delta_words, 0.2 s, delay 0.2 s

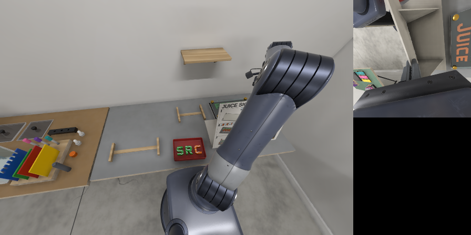R 412 419 417, 4 94 -34, -14 34 93, 3. Base. Head -8 52. Camera 749, 0 79 61, 100 0 0

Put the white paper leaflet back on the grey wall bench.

R right 81 down 9 away 13 tipnear 2 close 3 E500500
